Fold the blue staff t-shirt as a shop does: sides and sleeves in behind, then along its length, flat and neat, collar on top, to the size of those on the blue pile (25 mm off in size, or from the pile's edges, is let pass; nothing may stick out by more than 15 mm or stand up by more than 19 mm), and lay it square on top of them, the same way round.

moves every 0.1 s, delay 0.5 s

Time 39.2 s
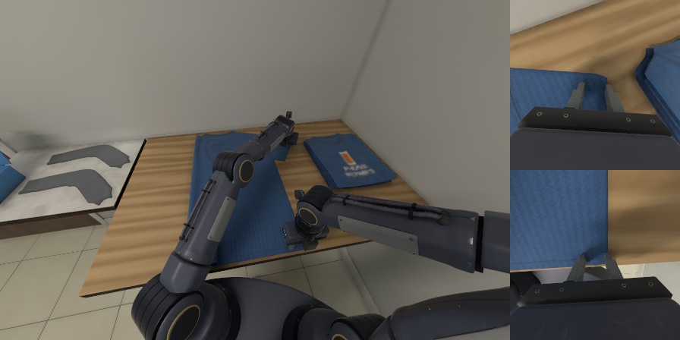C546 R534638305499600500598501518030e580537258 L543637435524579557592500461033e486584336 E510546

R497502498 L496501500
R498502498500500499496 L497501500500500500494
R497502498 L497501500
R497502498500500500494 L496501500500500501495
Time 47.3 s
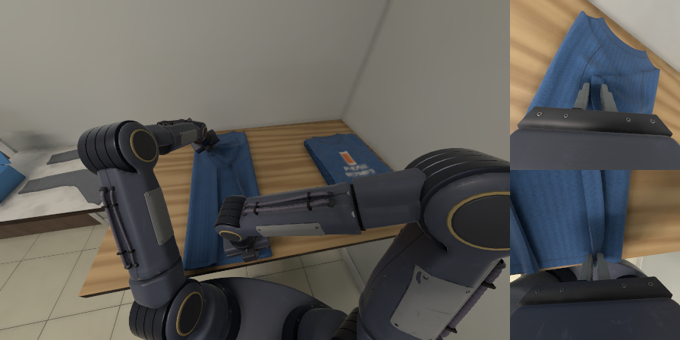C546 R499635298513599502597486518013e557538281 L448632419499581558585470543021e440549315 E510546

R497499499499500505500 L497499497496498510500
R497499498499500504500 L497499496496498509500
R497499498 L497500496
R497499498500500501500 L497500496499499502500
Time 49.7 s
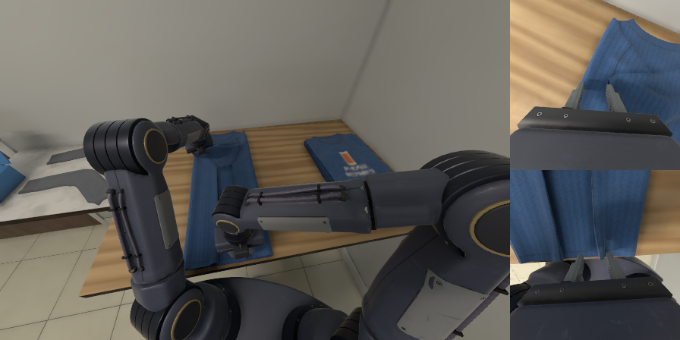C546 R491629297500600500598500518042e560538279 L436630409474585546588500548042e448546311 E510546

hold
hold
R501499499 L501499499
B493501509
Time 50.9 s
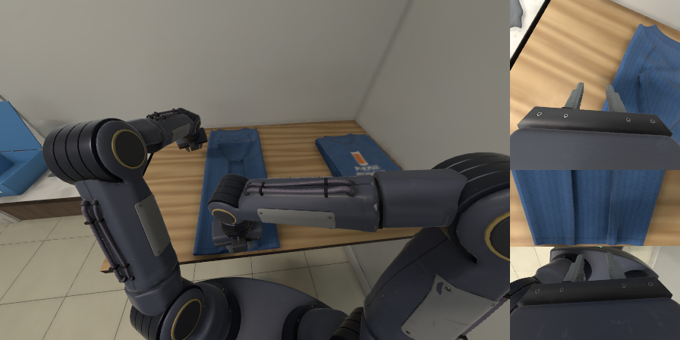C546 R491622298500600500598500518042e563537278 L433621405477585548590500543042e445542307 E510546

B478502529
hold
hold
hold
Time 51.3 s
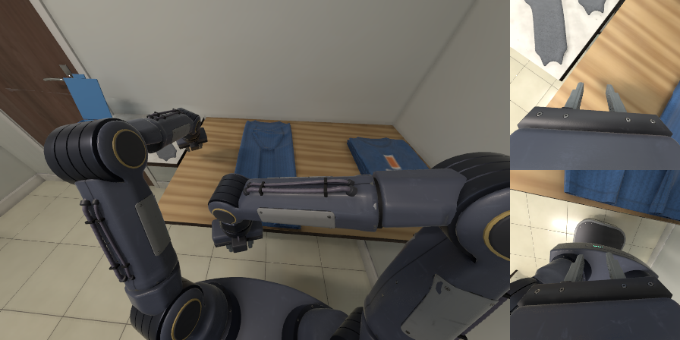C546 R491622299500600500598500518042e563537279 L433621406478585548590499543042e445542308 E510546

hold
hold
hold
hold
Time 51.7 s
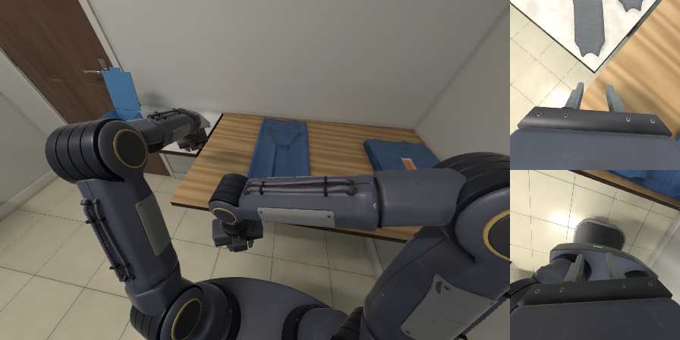C546 R491622299500600500598500518042e561537278 L434621406478585548590499543042e443542305 E510546

E498500
E481499
E457498
E438496
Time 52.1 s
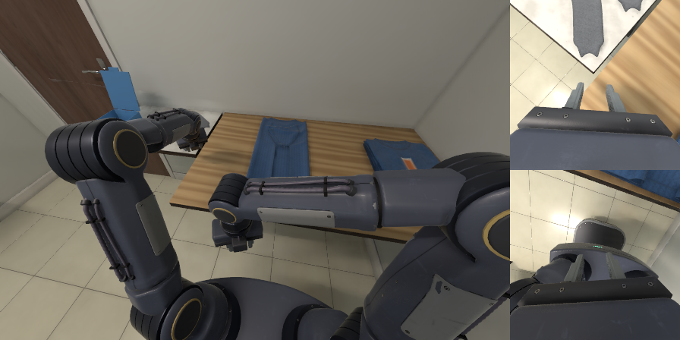C546 R491622299500600500598500518042e561537278 L433621406478585548590500543042e443542304 E510546

E441496
E460498
hold
hold
hold
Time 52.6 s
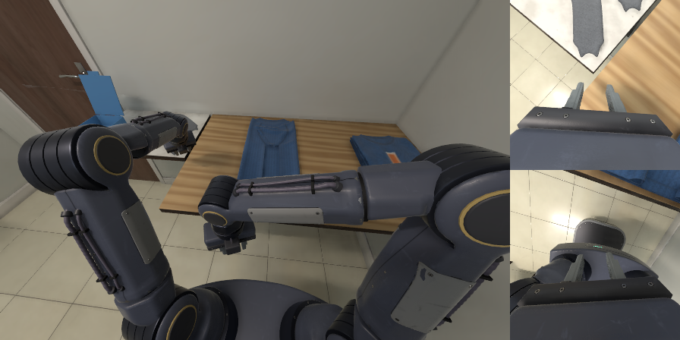C546 R486622298500600500597500525042e558537281 L422621401474585546587500549042e438542300 E506546

hold
hold
hold
R505499503500498500500 L505497497499503500500
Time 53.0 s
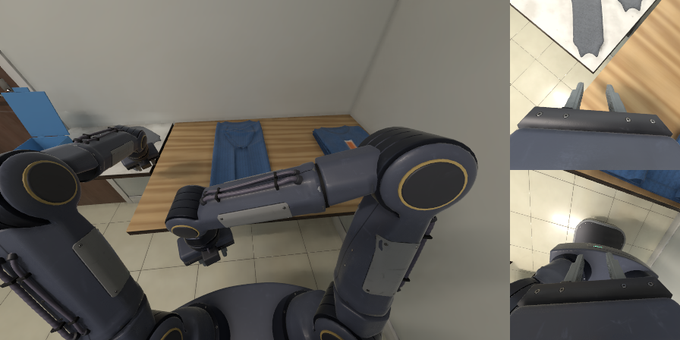C545 R474623294500600500590500544042e547538292 L389621381465585540575500566042e426542286 E494545

R509498506500496500500 L509495494498506500500
R511497508500495500500 L511494493497507500500
R511497509500495500500 L512494492497508500500
R512497511500495500500 L514495491496509500500
R514497511500494500500 L515494491496510500500
R515497512500493500500 L515494491495511500500
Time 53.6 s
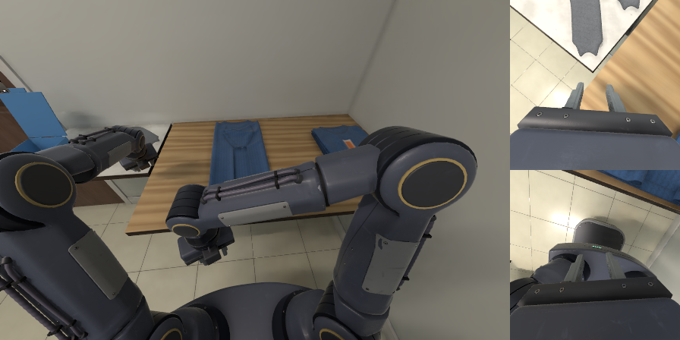C545 R475622294500600500589500546042e548538292 L390621380466585540577500564042e426542285 E494545

R515496513501493500500 L516494490495511500500
R515497513501492500500 L517494489495512500500
R516497513500491500500 L519495488495513500500
R516497514500491500500 L519495488494513500500
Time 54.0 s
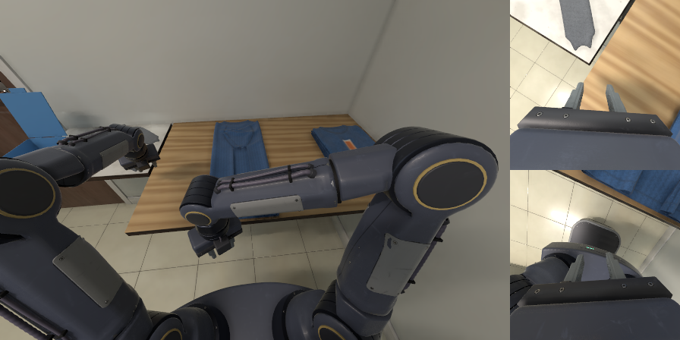C545 R479621299500600500585500553042e552538292 L395619376471587540585503553042e425541281 E494545

R516497515500491500500 L520495488494514500500
R516498515500491500500 L521496487494515500500
R516498515500491500500 L521496486493515500500
R516498515501490500500 L522496487493515500500
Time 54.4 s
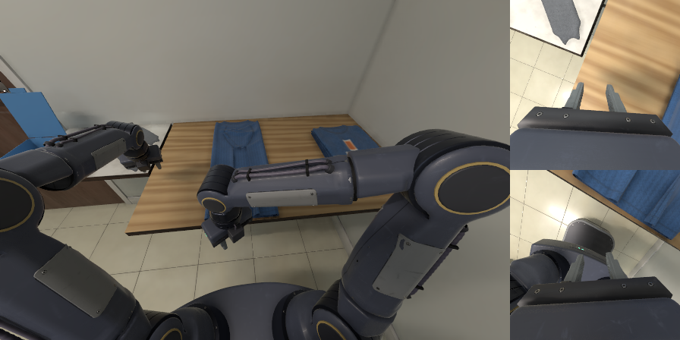C545 R486620305500600500578500563042e558537290 L402616372478590537593507537042e424539277 E494545

R515499515501490500503 L523497487493516500500
R513499514500490499500 L523498486493516500500
R512499514500489499500 L523498486493516500500
R511499513500489500500 L523498486493517500500
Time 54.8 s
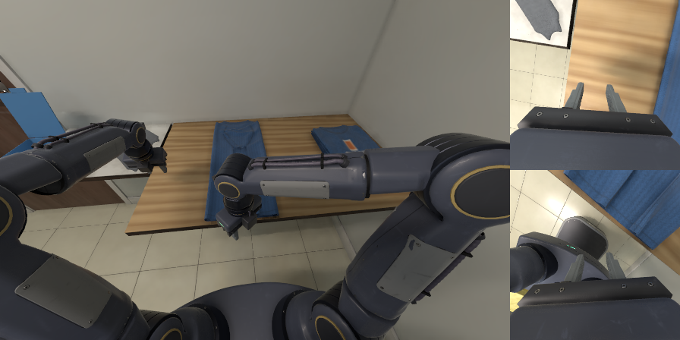C545 R492619311500600500569501573042e563538289 L410615367485593533598510516042e423539273 E494545

R510499512500490500500 L523499486493517500503
R509500512501490500500 L523499486492517500500
R508501512501491500500 L523499486493517500500
R508501511500491500500 L523500487495517500500
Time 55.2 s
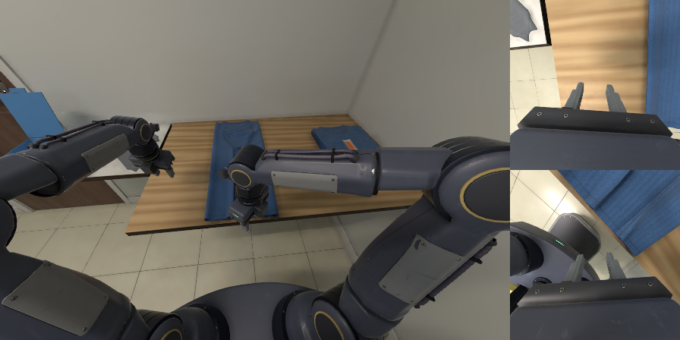C545 R498619317500600500558500581042e567538288 L419614362491596527599510494042e422538270 E494545

R508502510500491500500 L522501487496517501500
R507503511500491500500 L523502487497518501500
R507503511500491500500 L522503488498518501500
R507503510500491500500 L521505489498518501500
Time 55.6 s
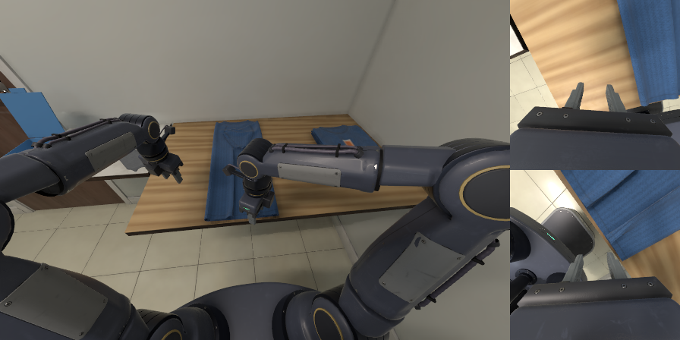C545 R502619323500600500544500590045e569539288 L428614356497598518594509468042e423538270 E494545

R506504509501491500500 L522506489498518501500
R505505508501492500500 L521507489498517501500
R505505508500492500500 L520507490498516501500
R505505508500492500500 L519508490497515500500
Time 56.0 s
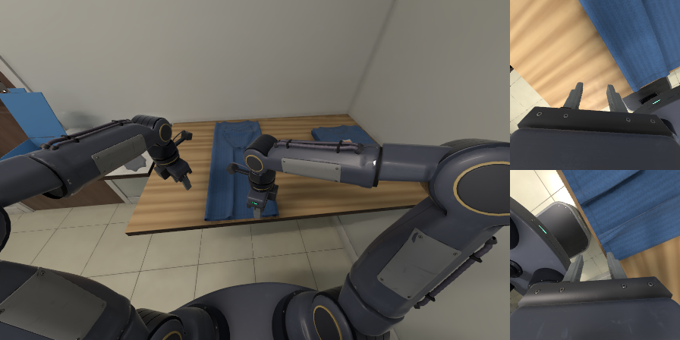C545 R505620329500600500530500595045e570539290 L439614350500599511581507442045e423537269 E494545

R504505507500493500500 L518508491498515500500
R503505506500493500500 L518509491498515501500
R502505506501493500500 L517509491498514501500
R502505505501494500500 L516509492498513501500
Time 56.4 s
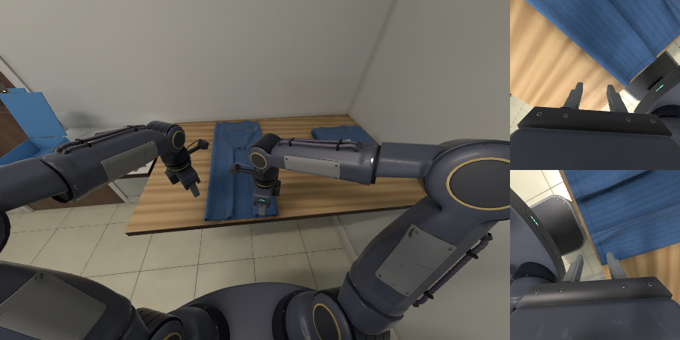C545 R508622333500600500518500598045e570540291 L448618346501600508562506422045e424537269 E494545

R502505504500494500500 L515509492499512500500
R502504504500494500500 L514508493499511500500
R501504504500494500500 L513508494499511501500
R500504503500495500500 L512507494499510501500
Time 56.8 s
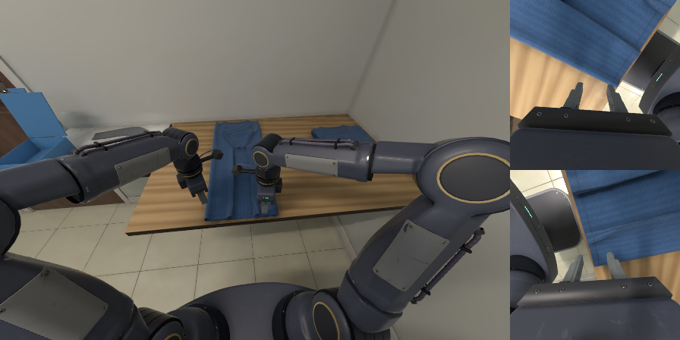C545 R509625336500600500506500600045e571542294 L456621342501600505543504410045e425538271 E494545

R500504502500496500500 L511507494499509500500
R500504502501496500500 L510506495499509500500
R501503502501497500500 L508505496499507500500
R501502500500498500500 L505503497499504500500
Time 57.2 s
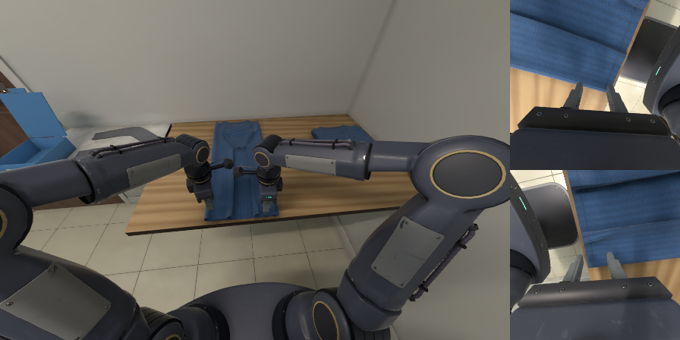C545 R510627339500600500497500600045e571543296 L463625339501600502526502404045e426538274 E494545

R500500499
hold
hold
hold
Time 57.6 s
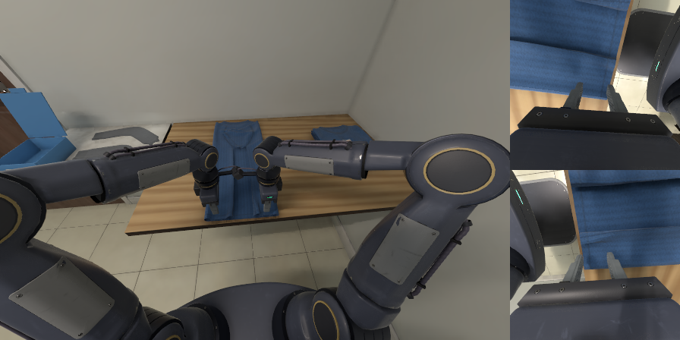C545 R510629340500600500491500600045e571543298 L467629337500600501513501401045e427538277 E494545

hold
L499500499
R499499499
L499500499
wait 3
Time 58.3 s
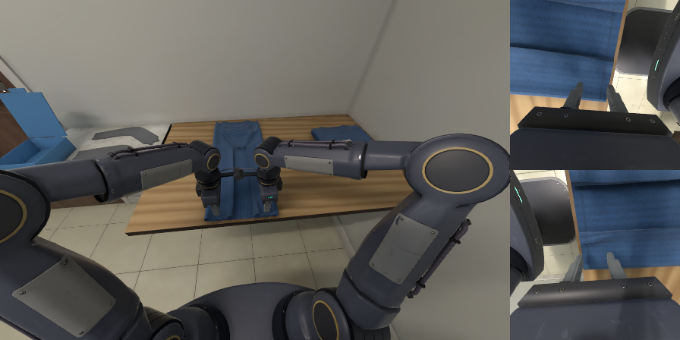C545 R510629340500600500490500599045e571544298 L468629337500600500511500401045e428538277 E494545

R500502499 L500501499
R500504499 L501503499
R500505499 L501505499
R500506500 L501506498
R500507500 L501507498
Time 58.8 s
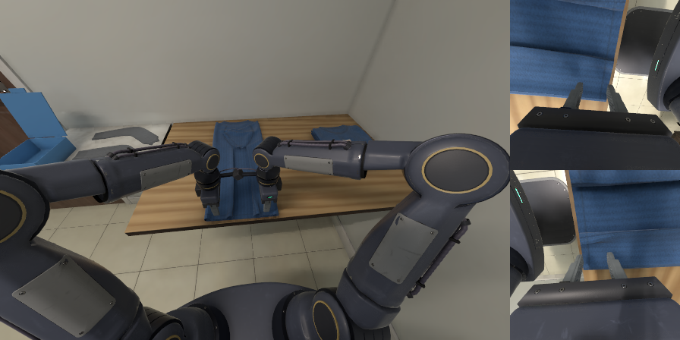C545 R510629340500600500490500599045e571544298 L467629337500600500511500401045e428538277 E494545

R500507499 L501507499
R500506499 L501507499
R499506499 L501506499
R499506499 L501506499
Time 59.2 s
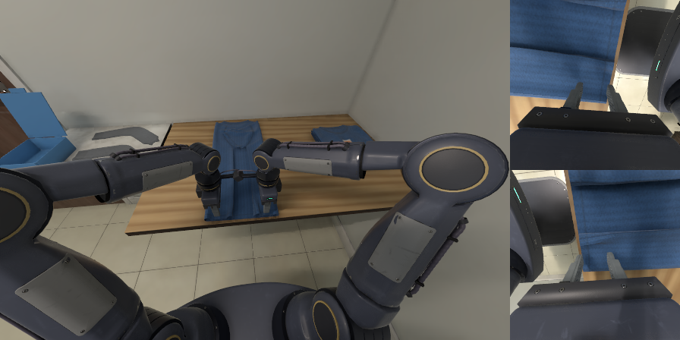C545 R510631340500600500490500599045e570544299 L468631337500600500511500401045e428539278 E494545

R500506499 L500506499
R501504499 L500504499
R500504499 L500503499
R500503500500500500497 L500503499500500500497
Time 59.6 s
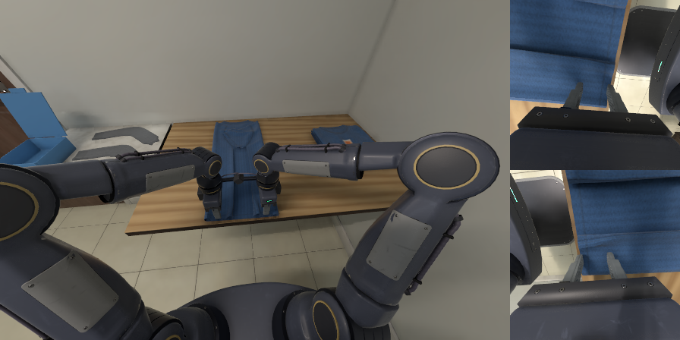C545 R510634340500600500490500599045e570545300 L468634336500600500511500401045e428539279 E494545

R500502500500500500509 L500503500500500500509
R500502499 L500502499
R500502499e502503503 L500502499
hold
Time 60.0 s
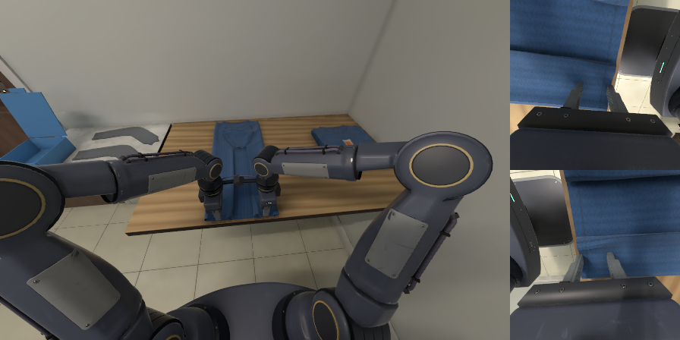C545 R510637340500600500490500599045e570545302 L468637336500600500511500401045e429539281 E494545

hold
hold
hold
hold
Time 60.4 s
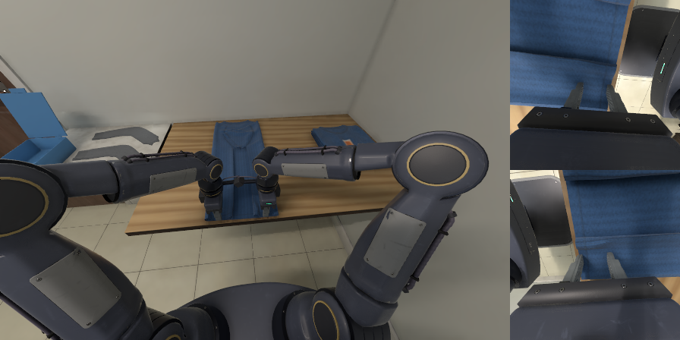C545 R510638340500600500490500599044e569546302 L468638337500600500511500401044e429540281 E494545

R500502500500500500495 L500502500500500500495
R500502501500500500490 L499502501500500500490
R500501502501500500490 L499502502500500500490
R500502502501500500490 L500502502501500500490
R500502502500500500490 L500502502501500501490
R500501502 L500502502
R500502502500500500497 L500502502500500500500
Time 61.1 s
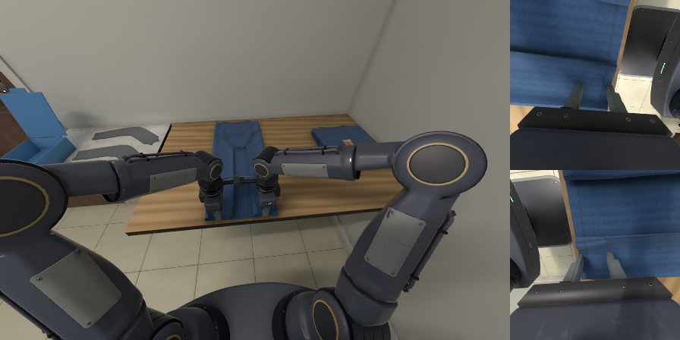C545 R510637341500600500490500599044e570546303 L468638337500600500511500401044e429540282 E494545

R500502502501500500493 L499502502500500500491
R500502502 L499502502
R500502501500500500496 L499502501500500500497
R500502502 L499502502
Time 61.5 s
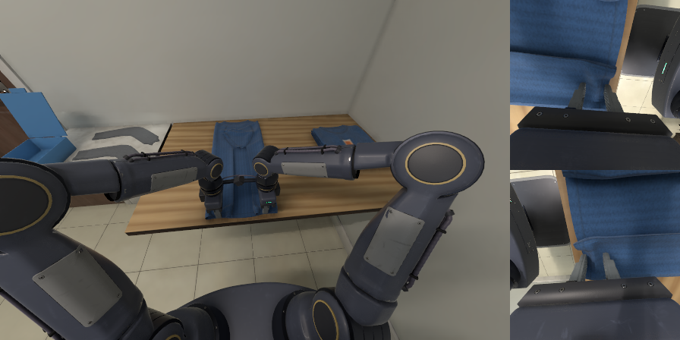C545 R510637342500600500490500599029e570546304 L468638338500600500511500401034e429540282 E494545

R500502502500500500494 L500502502500500500495
R500502502 L500502502
R500501502500500500496 L499502501500500500495
R500501502 L499502502
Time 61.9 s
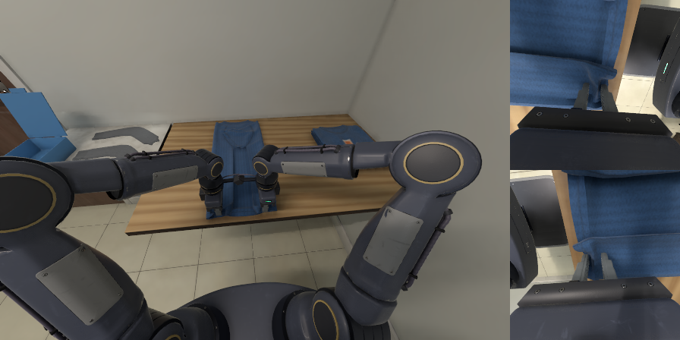C545 R510637343500600500490500599023e570547304 L468638339500600500511500401022e429540283 E494545

R500502502500500500494 L499502502500500500494
R500502501501500500494 L499502501501500500494
L500502501
R500502500
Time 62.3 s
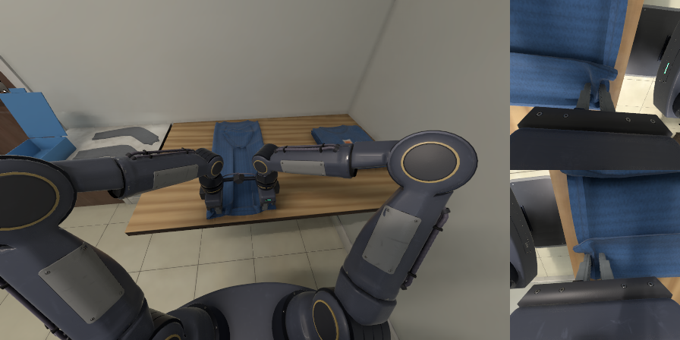C545 R509637344500600500490500599013e570547305 L468638340500600500511500401013e429540284 E494545

hold
L499502499500500500490
hold
hold
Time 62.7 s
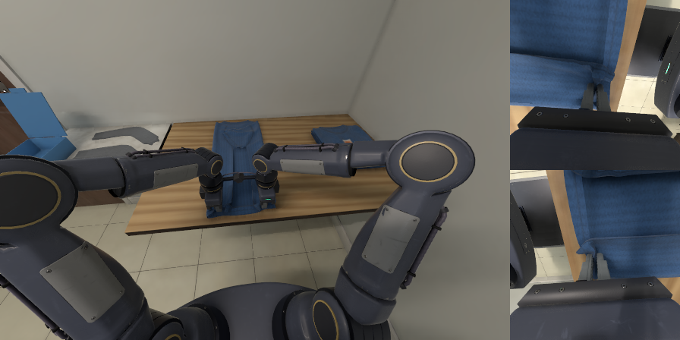C545 R509637344500600500490500599008e569547305 L468638341500600500511500401006e429541284 E494545

hold
L500502498500500500510
L500502497500500500515
L500502497
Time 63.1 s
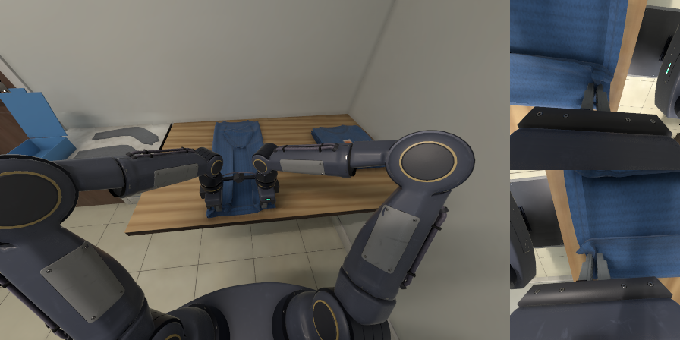C545 R509637345500600500490500599008e569547305 L468638341500600500511500401004e429541284 E494545

L500502496500500500520
L500502496
L500502495500500500506
L500502495
L500502495499500501505
L500502495
L501502495500500500506
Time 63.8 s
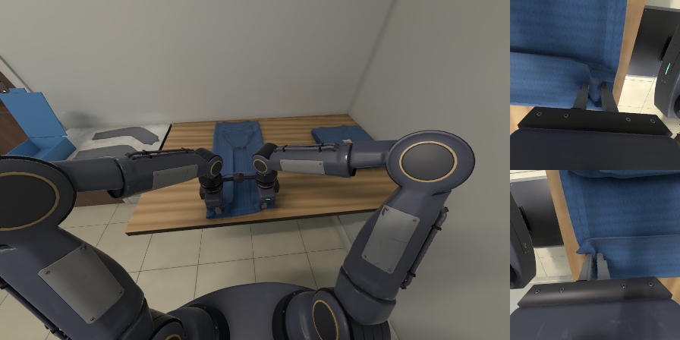C545 R509637345500600500490500599008e569547305 L468638340500600501511500401023e429540283 E494545

L501502495
L500502496499500500506
L500502495
hold
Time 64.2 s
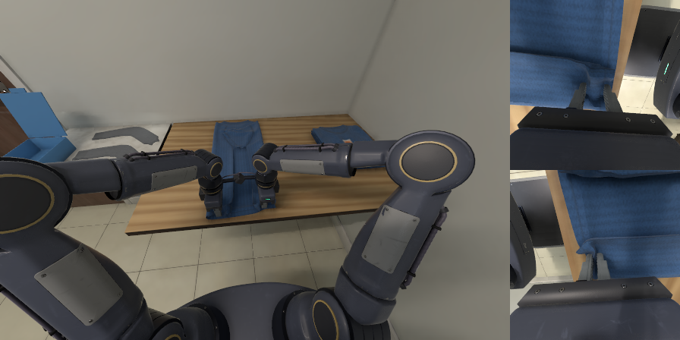C545 R509637345500600500490500599008e569547305 L468638339500600500511500401033e429540283 E494545

L500502496
hold
hold
hold
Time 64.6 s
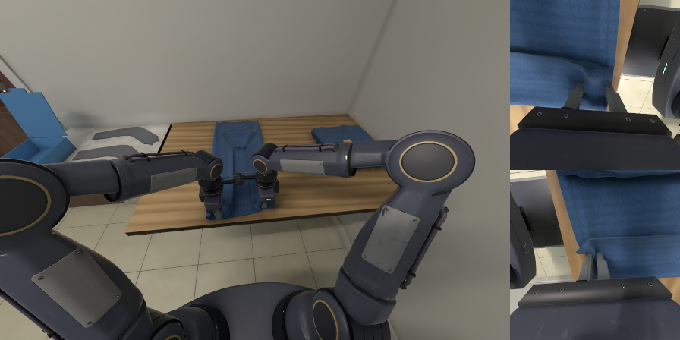C545 R509637345500600500490500599008e569547305 L468638338500600500511500401044e429540282 E494545

hold
hold
hold
L500503498500500500495
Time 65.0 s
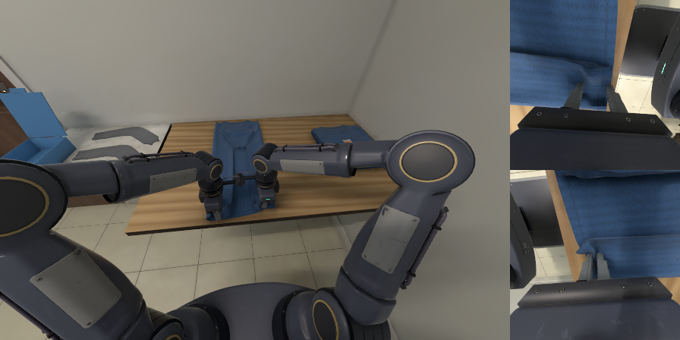C545 R509637345500600500490500599008e569547305 L468638337500600500511500401044e429540281 E494545

L500503499
L500503500499501500490
L500503501
L500503501500500500497
L500503501
L500503501500500500495
L500503502
L500503502499500500495
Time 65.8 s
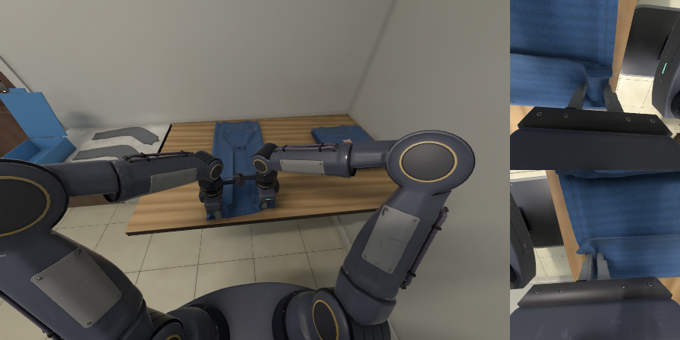C545 R509637345500600500490500599008e569547305 L468638337500600500510500401034e429540282 E494545

L499503502
L499503501500500500496
L500503501
L500503501500500500495
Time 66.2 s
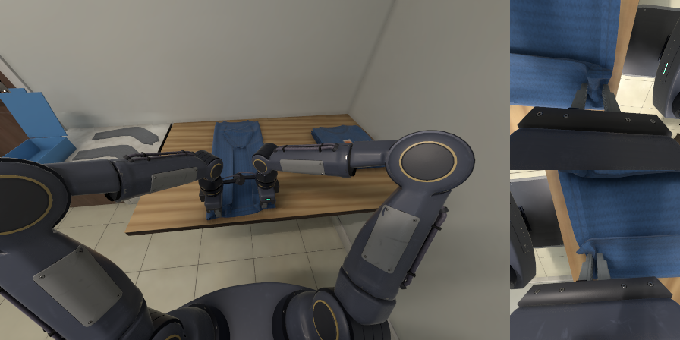C545 R509637345500600500490500599008e569547305 L468638338500600501510501401028e429540282 E494545

L499503502
L499503501500500500495
L499503502
L499503502499500500494
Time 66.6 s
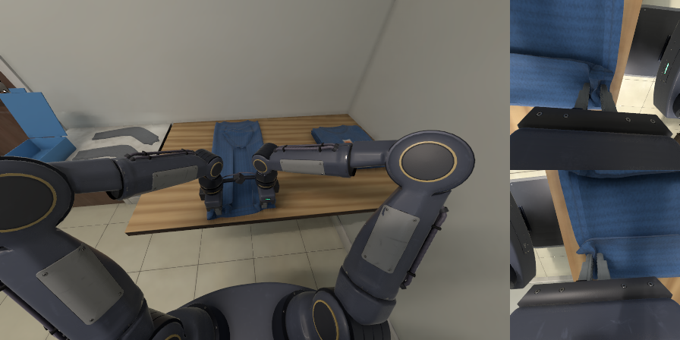C545 R509637345500600500490500599008e569547305 L468638339500600500510500401020e429540283 E494545

L499503501499500500494
L500503500500500500500
hold
hold
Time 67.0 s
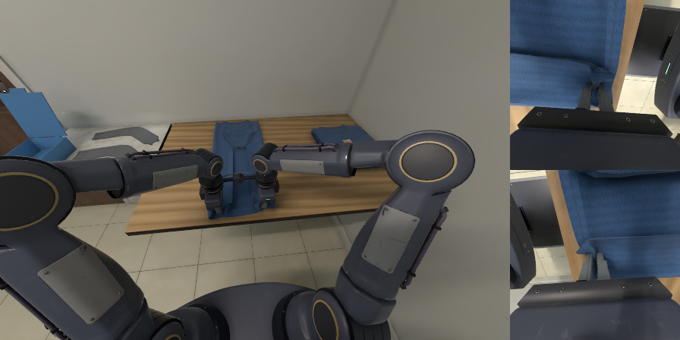C545 R509637345500600500490500599008e569547305 L468638340500600501510501401013e429540284 E494545

hold
hold
hold
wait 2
R500498499 L500500499
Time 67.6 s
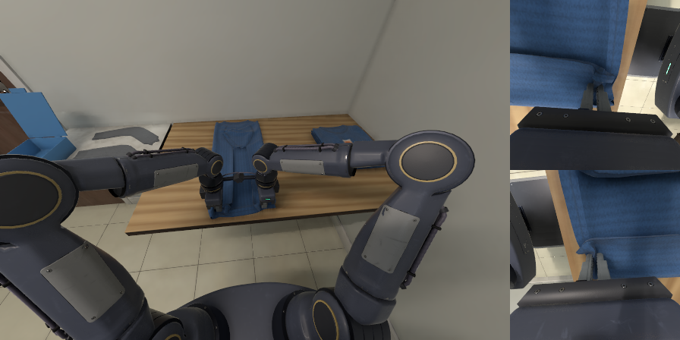C545 R509637345500600500490500599008e569547305 L468638341500600500510500401007e429541284 E494545

R500495499 L500496499501500500500
R500491499501500500500 L500491499502500500490
R500487499502500500500 L500487499
R500485498503500500500 L500485498501500501500
R500485498 L500485499502500501500
R500484499502500500500 L500484499
R500485499502500500500 L500484499502500500500
R500485499502500500500 L500485499502500500500
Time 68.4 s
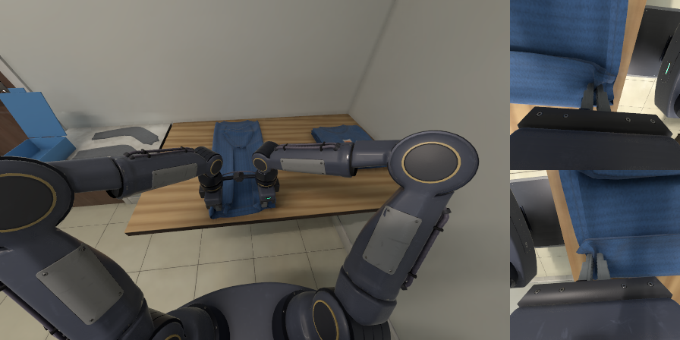C545 R509635344500600501490499599008e570546304 L468636341500600502511501401005e429540282 E494545

R501486499 L500486498502500500500
R500489499501500500500 L500489499
R500492499 L500491499501500500500
R500495499501500500500 L500495499
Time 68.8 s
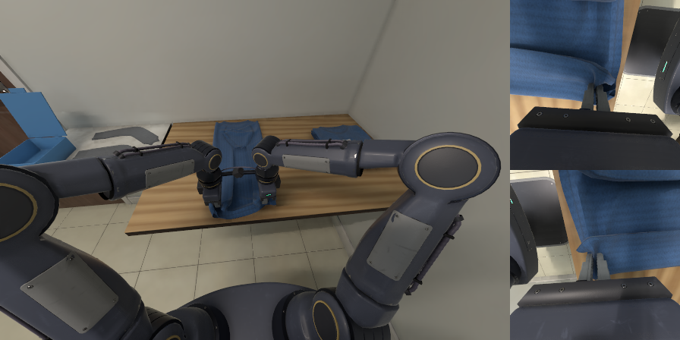C545 R509629344500600504490496599008e570544300 L468630340499600504511504401004e428539279 E494545

hold
hold
hold
hold
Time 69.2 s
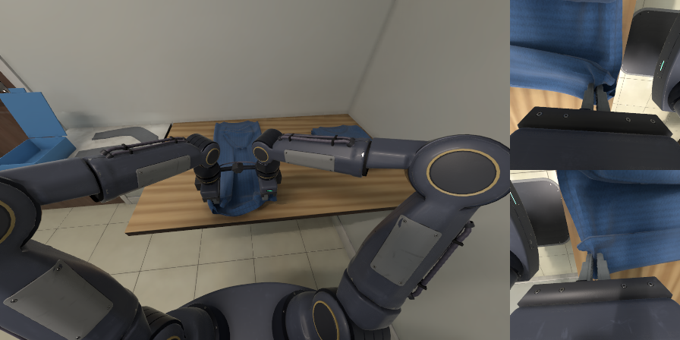C545 R509623344500600506490494599008e571543297 L468624340499600506511506401004e428538275 E494545

hold
R501501498 L500501497
R501503496 L500502496
R501504495499500500500 L501503495
R500504494 L501504494499500500500
R500505494 L500505493
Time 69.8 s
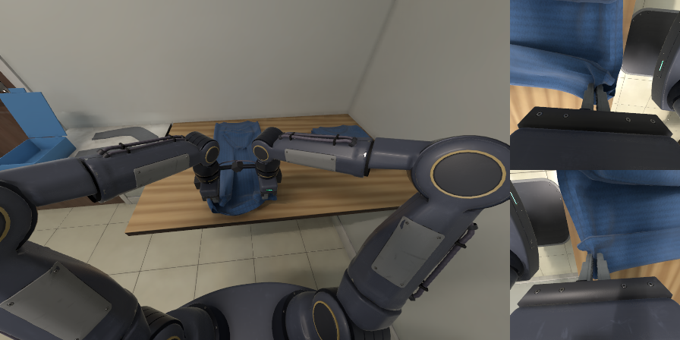C545 R509622344500600507490493599008e571543296 L468623340499600507511507401004e427538275 E494545

R501505494499500500500 L500505493499500500500
R501506493 L500506493499500500500
R501507493499500500500 L501507493499500500500
R501507494499500500500 L500508494499500500500
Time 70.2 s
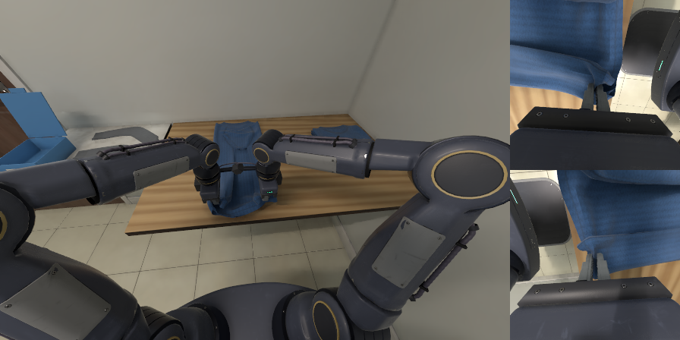C545 R510624343500600506490494599008e571543296 L468624339499600507511507401004e427538274 E494545

R501508494499500500500 L500508494499500500500
R500508494499500500500 L500508494499500500500
R500508495499500500500 L501508495499500500500
R501509495499500500500 L501509495499500500500
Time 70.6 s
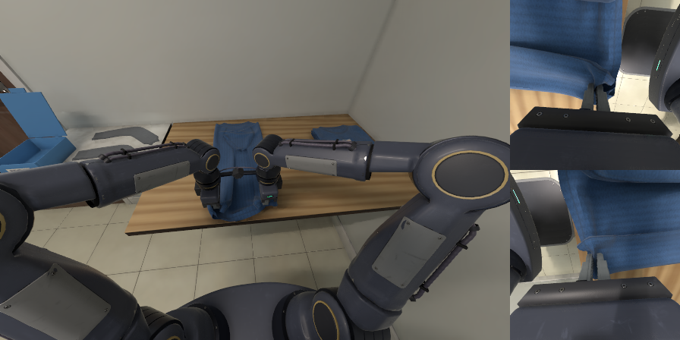C545 R510627340500600505490495599008e571543296 L468627336499600505511505401004e427538274 E494545

R501509496499500500500 L500509495499500499500
R500508496499500500500 L500508496499500499500
R500507496499500500500 L500508497499500500500
R500507497499500500500 L500507497
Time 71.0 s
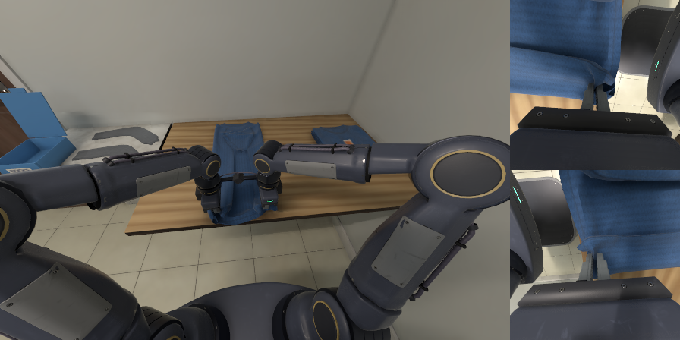C545 R510630338500600503489497599008e571543296 L468630334499600503511503401004e427538275 E494545

R500506498 L501506497499500500500
R500505498 L501505498
R500504498499500500506 L500505498499500500510
R500503497 L500503497500500500500
